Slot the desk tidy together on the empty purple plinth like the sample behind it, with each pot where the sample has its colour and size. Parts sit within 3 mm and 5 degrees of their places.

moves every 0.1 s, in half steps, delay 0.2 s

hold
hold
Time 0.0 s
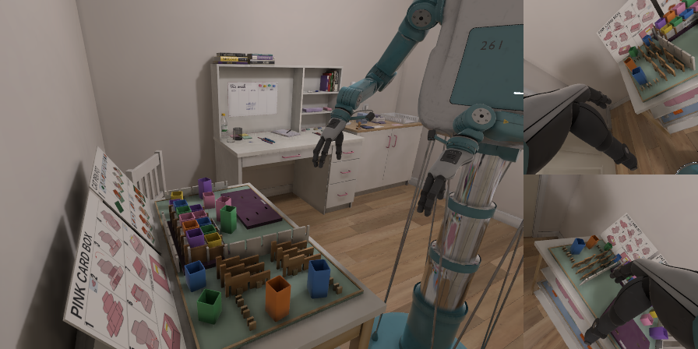C521 R559573473500600500426500432096t515488623i524605624m506606625e619508546 L611579408500600500573500568096t515512623i523395624m506394625e700533404

Ri501500500
Ri502500500m501500500
Rm502500500
Rm502500500
hold
Ri501500500
hold
hold
hold
Li501500500
Li502500500m501500500
Li502500500m502500500
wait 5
Le492500477
Le479498440
L500500500e466492417
Le459484414
Le455478419
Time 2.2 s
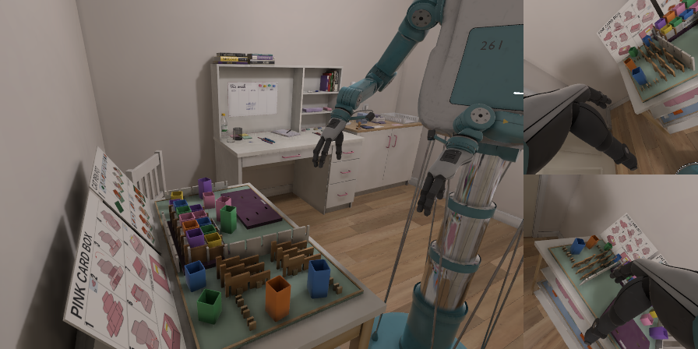C521 R559573473500600500426500432096t515488623i524605624m506606625e619508546 L611579409500600500573500568096t515512623i523395624m506394625e698533398

Le450472425
Le446466430
Le443460437
Le440456444
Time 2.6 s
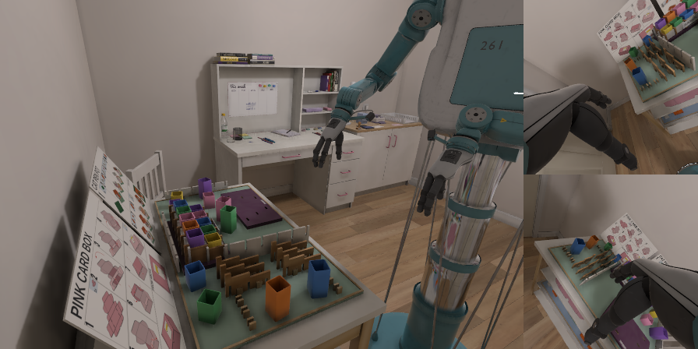C521 R559573473500600500426500432096t515488623i524605624m506606625e619508546 L611579409500600500573501568096t515512623i523394624m506394625e688529382

Le439452452
Le434446460
Le433442468
Le433440475
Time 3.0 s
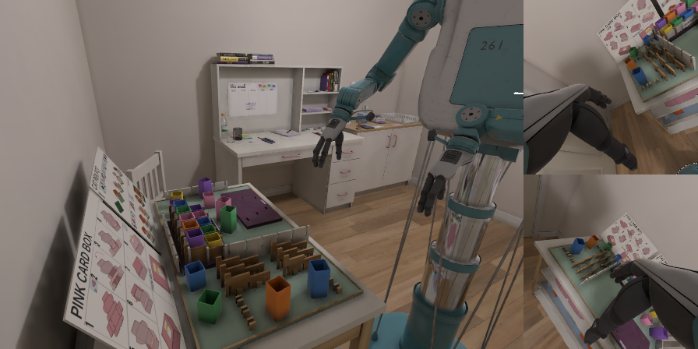C521 R559573473500600500426500432096t515488623i524605624m506606625e619508546 L611579408500600500573501568096t515512623i523394624m506394625e676520370

Rt500501500i500497501m500499500 Lt500499500i500503501m500501500e434438484
R490494492502502499500t500506501i500490501m500493500 L501494490502494499500t500494501i500510501m500507500e455450487
R474484479502504499500t500511501i500486501m500488500 L500484476502486499500t500489501i500514501m500512500e484472484
R453472459502508496500t500515501i500488500m500488500 L504472452500474500500t500485501i501512500m500512500e505484475
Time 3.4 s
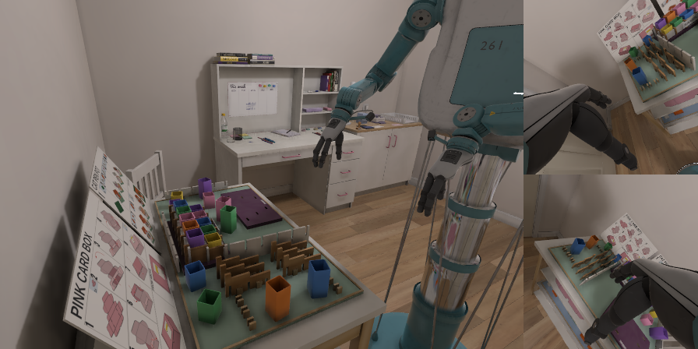C521 R559573473500600500426500432096t515488623i524605625m506606625e619508546 L611579408500600500573501568096t515512623i523395625m506394625e662507364

R431460440506510494500t500513500i500490500m500488500 L505458429500460500500t500487500i501510500m500512500
R415448427507512493500t500512500i500489500m500488500 L503448411500450500500t500488500i500511500m500512500
R407444423507514493500t500513500i500489500m500488500 L505444403499446498500t500487500i500511500m500512500
R404442422504516492500t500512500i500489500m500488500 L505440400499444498500t500488500i500511500m500512500
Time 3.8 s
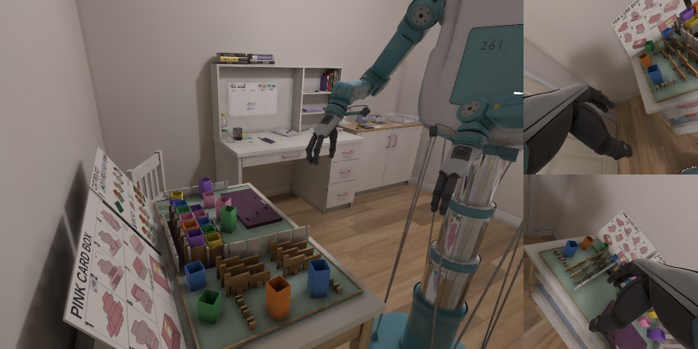C521 R550568466503600502423504436071t515504624i524588626m506592625e609513539 L612573399499600500560500580071t515496624i524411626m506408625e662502359

R403440420504514492500t500511500i500488500m500488500 L506438397500442500500t500489500i500512500m500512500e519472461
R404440418504514492500t500509500i500487500m500488500 L506440397500442500500t500491500i500511500m500512500
R404440418504514492500t500509500i500487500m500488500 L506440397500442500500t500491500i500506500m500505500e515466466
R404442418504514492500t500510500i500493500m500489500 L506440397499442498500t500497500i500503500m500505500e503444462
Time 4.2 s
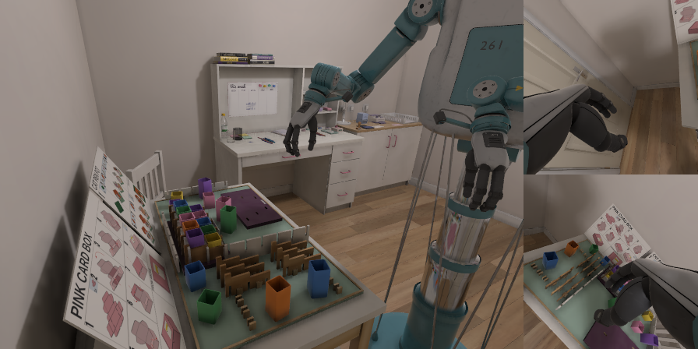C521 R530557450510599506418512445042t515518624i524574626m506576625e587517519 L613561378500600500523500597042t515482624i524426626m506424625e667498350

R403440420506514494500t500509500i500496500m500494500 L506440397499444498500t500497500e492420460
R407442423504514495500t500504500m500497500 L505442403499446498500t500497499i500503499m500503499e493414464
R411444425503514493500t500500499i500498499m500498499 L505446410500450500500t500499500i500501500m501501500e491414472
R428456440502512496500t500501500i500500499m500499500 L505456429500460500500t500499500e497432481
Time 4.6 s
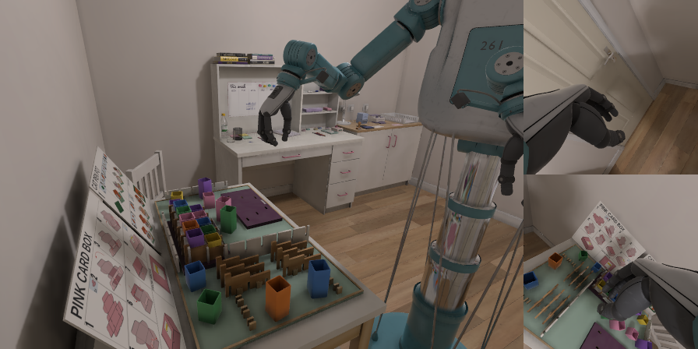C521 R511545433517598509413520454018t515529625i524562626m506563626e569510493 L614548357500600500481500598028t515475625i524433626m506432625e668487342

R449468457501508497500t500502500 L505470451500472500500i500499500e495450489
R470482477500504500500 L502484474500484500500e495472496
L499492491
hold
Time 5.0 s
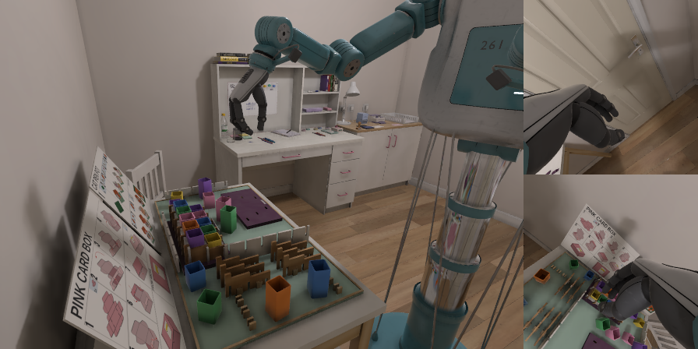C521 R496535420523597510411525462015t515531624i524561625m506561625e560494472 L615539341500600500453500588025t515473624i524434626m507433625e667472338

hold
hold
B500499500
B502492501
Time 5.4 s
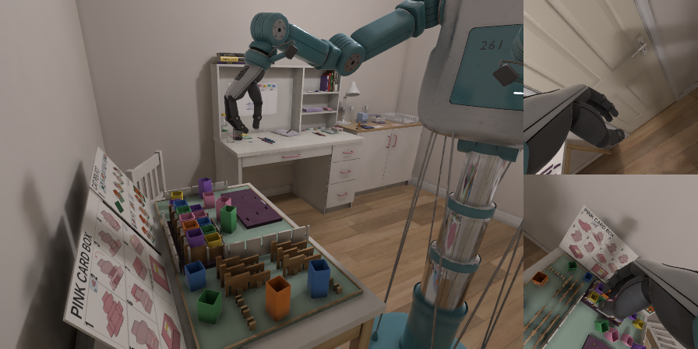C521 R494535419523597510411525462014t515532624i524562625m506561626e560492470 L615538340500600500450500587025t515473624i524433625m507433625e667471338

B505481503
B507469504
B510459505
B512451506
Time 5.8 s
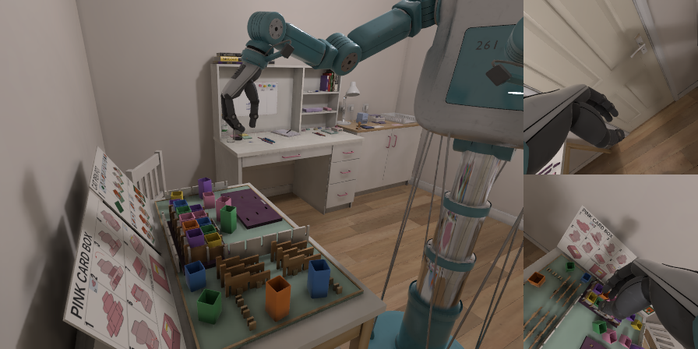C521 R491534420522597510411524462014t515532624i524562625m506561626e556492472 L612538342499600501450499587025t515473624i524433625m507433625e664471340

L498500501 B514445507
B514441508
B515439508
B515439508
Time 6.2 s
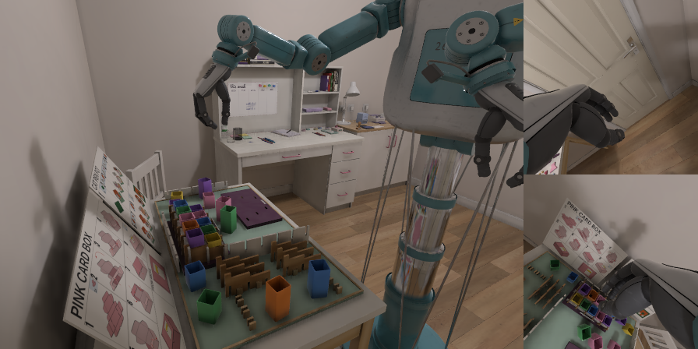C521 R471534430522597510412524460014t515532624i524562625m506561626e538492482 L594538354500600500448500586025t515473624i524433625m507433625e648471351

B514442507
B513447507
B511455506
B509464505
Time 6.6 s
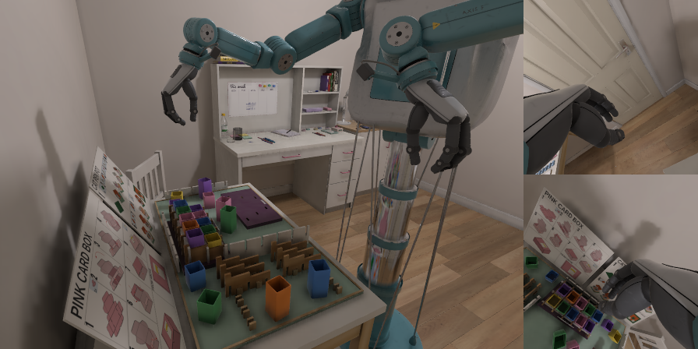C521 R448535441522597511413524458014t515532624i524562625m506561626e514492494 L572538368500600500446500584025t515473624i524433625m507433625e628471366

B506474503
B504485502
hold
hold
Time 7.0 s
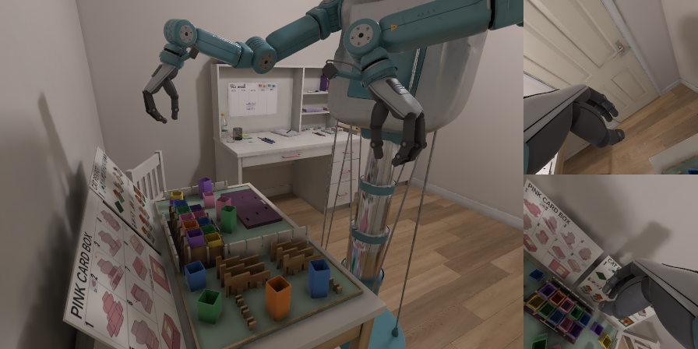C521 R436535446522597511413525457014t515532624i524562625m506561626e499492501 L561538375500600500445500584025t515473624i524433625m507433625e614471375

hold
hold
hold
hold
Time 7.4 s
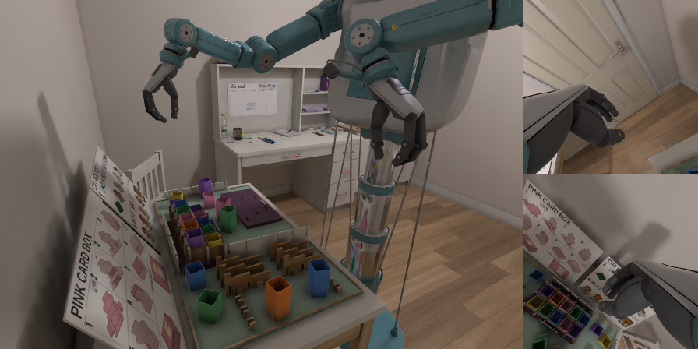C521 R436534446522597511413524457014t515532624i524562625m506561626e498492501 L562538374500600500445500584025t515473624i524433625m507433625e614471375

hold
hold
hold
R498506501e502508499 L498506501e503516501
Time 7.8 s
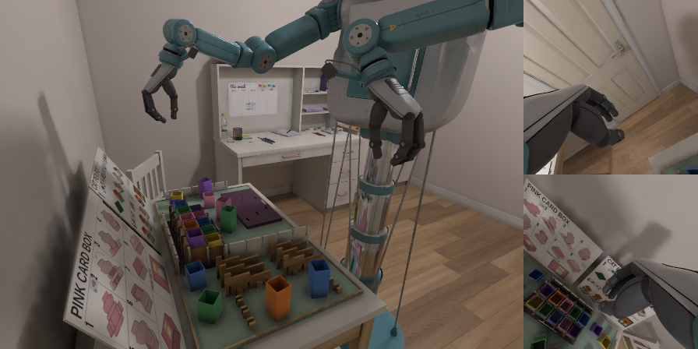C521 R436535446522597511413524457014t515532624i524562625m506561626e498492501 L561538375500600500445500584025t515473624i524433625m507433625e614471376

R498516501e502516499 L498516501e506536501
R502526499e502528499 L500526500e508550502
R502532499e501536497 L502532499e508556502
R500540500e501542497 L502540499e507564503
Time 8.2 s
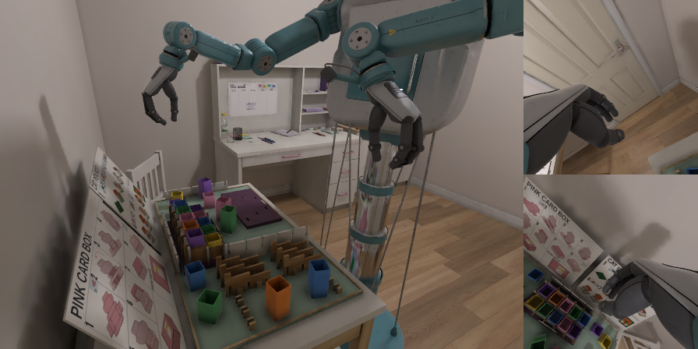C521 R436537446522597511413524457014t515532624i524562625m506561626e498494501 L561540375500600500445500584025t515473624i524433625m507433625e614474376

R498548501e501546497 L500546500e505568504
R500554500e503550498 L498554501e503572505
R500552500e502548499 L500552500e503566505
R502546499e502544499 L500546500e501554502
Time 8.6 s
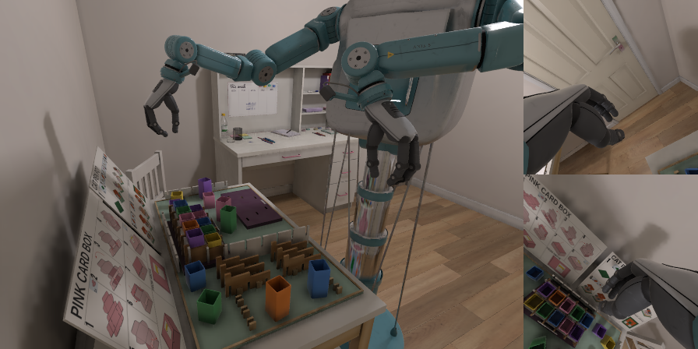C521 R436546446522597511413524457014t515532624i524562625m506561626e498502501 L561549375500600500445500584025t515473624i524433625m507433625e615487376

R500538500e499542498 L500538500e499542498
R500538500e499544498 L500538500e498540497
R500542500e499546498 L500542500e498542497
R500542500e499544498 L500542500e498540497
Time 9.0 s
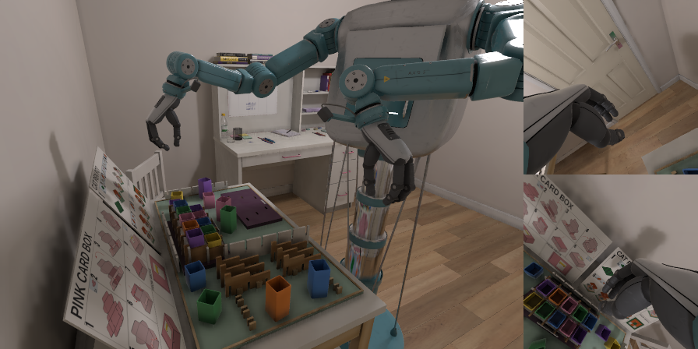C521 R436555446522597511413524457014t515532624i524562625m506561626e499512500 L561559375500600500445500584025t515473624i524433625m507433625e616499377

R499540498e499542498 L500540500e498538497
R499538498e497542499 L500538500e498538497
R500542500e499546498 L500542500e498542497
R500542500e500546500 L500542500e498540497
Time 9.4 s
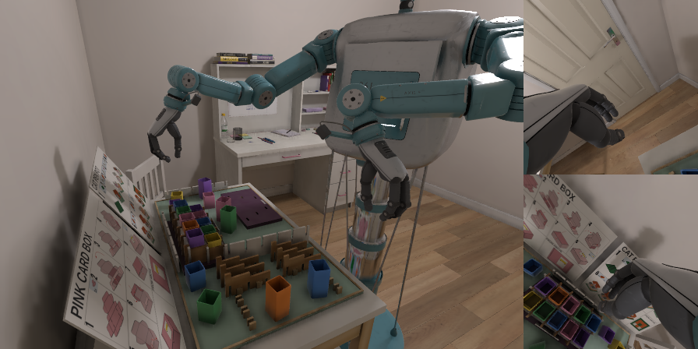C521 R436564446522597511413524457014t515532624i524562625m506561626e498521500 L561567375500600500445500584025t515473624i524433625m507433625e616508376

R500542500e499544498 L500542500e498540497
R500540500e497544499 L500540500e498538497
R500540500e497546499 L500540500e498538494
R500542500e497548499 L500542500e498540494
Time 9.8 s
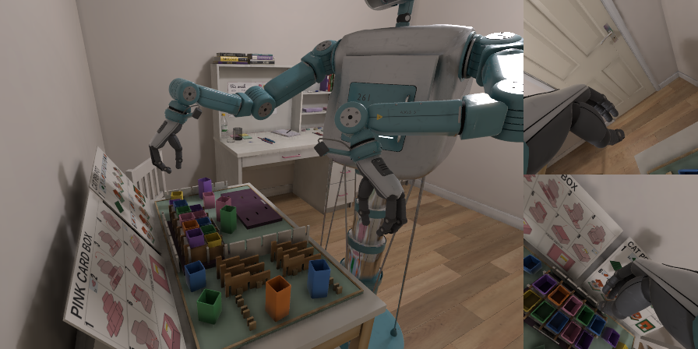C521 R436573446522597511413524457014t515532624i524562625m506561626e498531500 L561576375500600500445500584025t515473624i524433625m507433625e615516375

R500542500e497548499 L500540500e498540494
R500542500e497548499 L500542500e498540494
R500542500e497548499 L500542500e497540495
R501540502e497548499 L500540500e497538492
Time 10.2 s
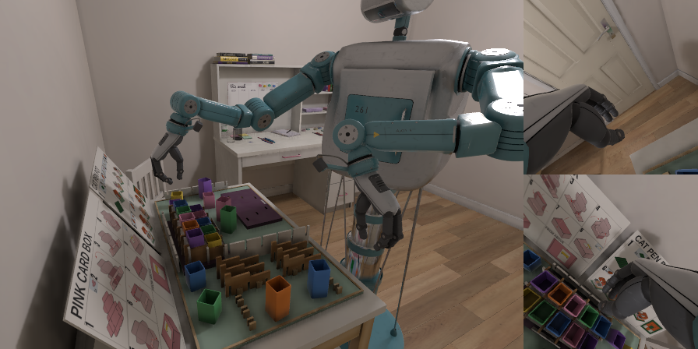C521 R436582446522597511413524457014t515532624i524562625m506561626e498541500 L561585375500600500445500584025t515473624i524433625m507433625e615524374

R500540500e497548499 L499538498e497538492
R500542500e497548499 L500542500e497540492
R500544500e497548499 L500544500e496540493
R500540500e497548499 L500542500e497538492
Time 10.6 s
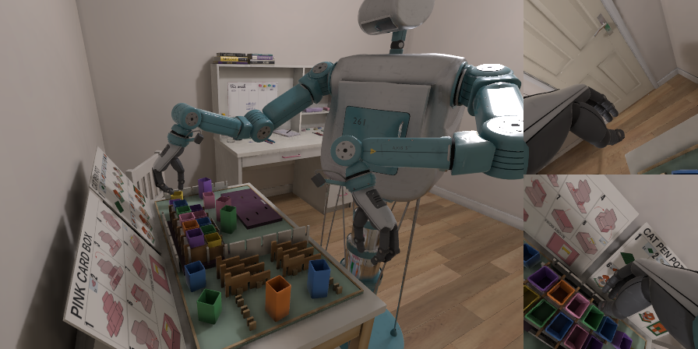C521 R436591446522597511413524457014t515532624i524562625m506561626e498551500 L561594375500600500445500584025t515473624i524433625m507433625e614533373

R500540500e497548499 L500540500e497538492
R500540500e496548501 L500540500e496538491
R500538500e496548501 L500538500e496536491
R500534500e494548499 L500534500e496534491
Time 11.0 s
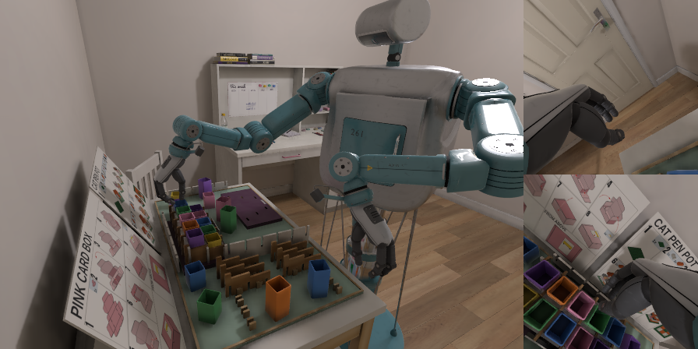C521 R436599446522597511413524457014t515532624i524562625m506561626e497561500 L561602375500600500445500584025t515473624i524433625m507433625e613541371

R500524500e494542499 L500526500e496530491
R500516500e496528498 L500516500e497520492
Re499512498
R501500502
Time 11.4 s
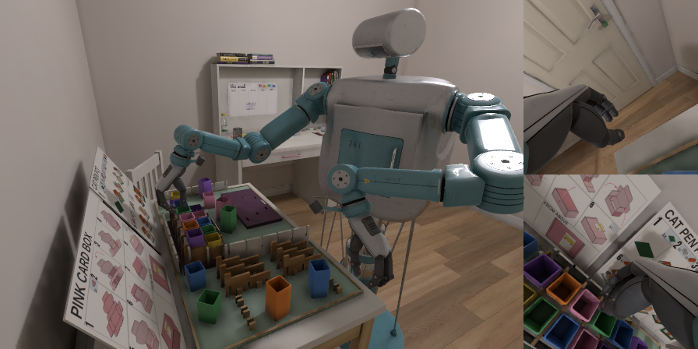C521 R436606446522597511413524457014t515532624i524562625m506561626e496571500 L561609375500600500445500584025t515473624i524433625m507433625e613548369

hold
hold
L500502500
hold
R497504495
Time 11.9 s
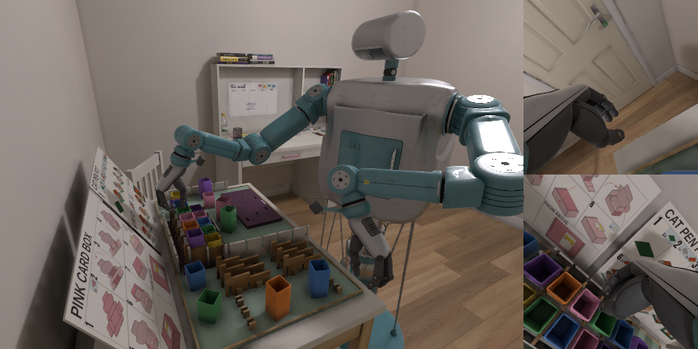C521 R436606446522597511413524457014t515532624i524562625m506561626e496573500 L561609375500600500445500584025t515473624i524433625m507433625e612549369

R486506483
R476516471
R467536462
R471550464
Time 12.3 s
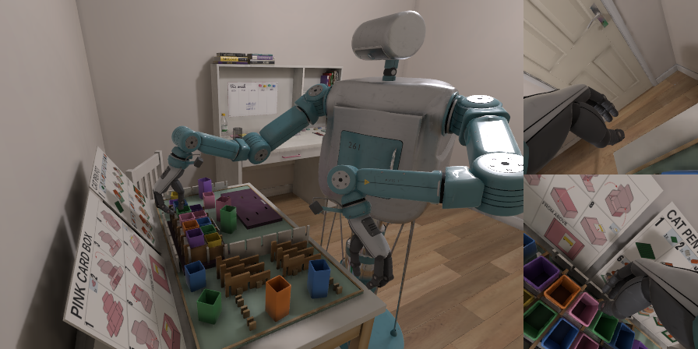C521 R434607444522597511413524457014t515532624i524562625m506561626e495571498 L561609375500600500445500584025t515473624i524433625m507433625e612549369

R484550480
R493540493
R497522499
hold
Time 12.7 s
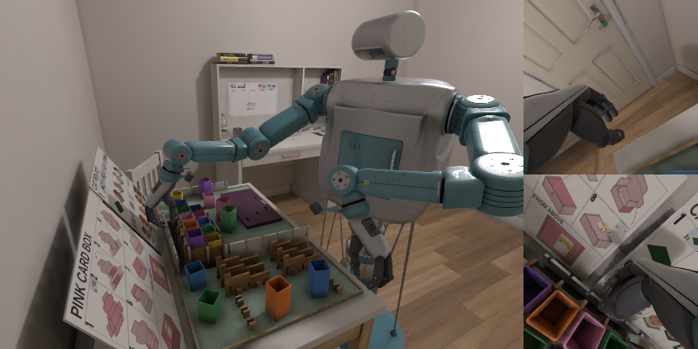C521 R429616438522597511413525457014t515532624i524562625m506561626e495565490 L561609375500600500445500584025t515473624i524433625m507433625e612549369

hold
hold
R500504500
R502510499
R502520499
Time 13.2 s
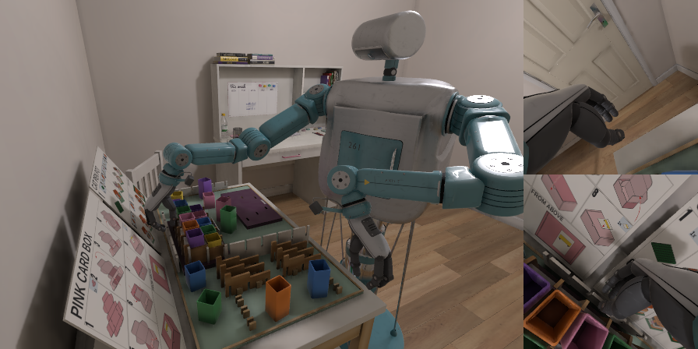C521 R429618438522597511413524457014t515532624i524562625m506561626e495565490 L561609375500600500445500584025t515473624i524433625m507433625e612549369

R500528500
R500530500
R500524500
R500516500
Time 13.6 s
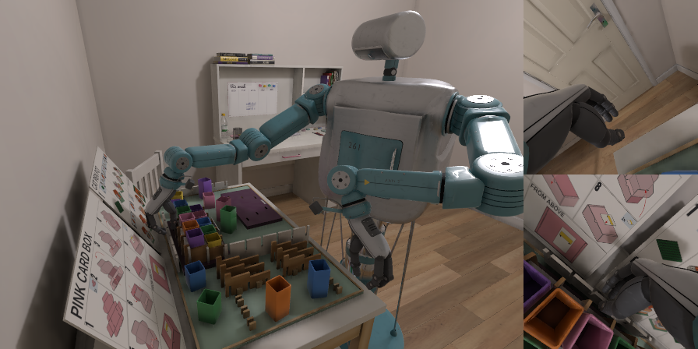C521 R429621438522597511413524457014t515532624i524562625m506561626e495565489 L561609375500600500445500584025t515473624i524433625m507433625e612549369

R500510500
hold
hold
hold
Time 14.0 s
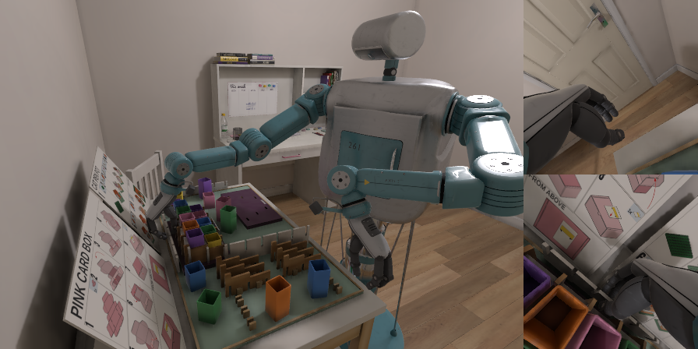C521 R429625438522597511413524457014t515532624i524562625m506561626e496565489 L561609375500600500445500584025t515473624i524433625m507433625e612549369

Rt500505500i500496501m500495500
R500500500498500501500
R500500500498500504500t500505500i500495500m500494500
R501500502497500509500t500505500i500493500m500494500
R501500502495500511500t499500500i500494500m500499500
